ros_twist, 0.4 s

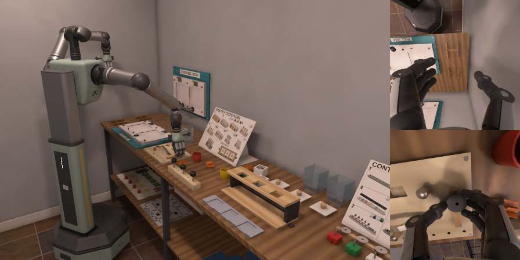R 142 -682 856, -1 -3 -100, -58 -81 3, 36, tips 0 -23 143, 23 19 144, 0 30 146, -23 19 144. L 578 190 1272, -1 0 -100, 63 77 -1, 76, tips 0 48 145, 23 -46 147, 0 -46 146, -23 -46 147. Base. Camera -1442 -1523 1619, 86 39 -32, 41 -91 0

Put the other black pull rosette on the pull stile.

right_twist: {linear: {x: -0.002, y: 0.001, z: 0.064}, angular: {x: 0.00, y: 0.00, z: 0.00}}
right_gripper: {position: 0.020}
right_thumb: {thumb_x: 0.000, thumb_y: -0.014, thumb_z: 0.009}
right_index: {index_x: 0.000, index_y: 0.003, index_z: 0.003}
right_middle: {middle_x: 0.000, middle_y: 0.007, middle_z: 0.004}
right_ring: {ring_x: 0.000, ring_y: 0.004, ring_z: 0.004}
left_twist: {linear: {x: -0.001, y: 0.001, z: 0.000}, angular: {x: 0.00, y: 0.00, z: 0.00}}
left_gripper: {position: 0.076}
left_thumb: {thumb_x: 0.000, thumb_y: 0.000, thumb_z: 0.000}
left_index: {index_x: 0.000, index_y: 0.000, index_z: 0.000}
left_middle: {middle_x: 0.000, middle_y: 0.000, middle_z: 0.000}
left_ring: {ring_x: 0.000, ring_y: 0.000, ring_z: 0.000}
cmd_vel: {linear: {x: 0.000, y: 0.000}, angular: {z: 0.000}}
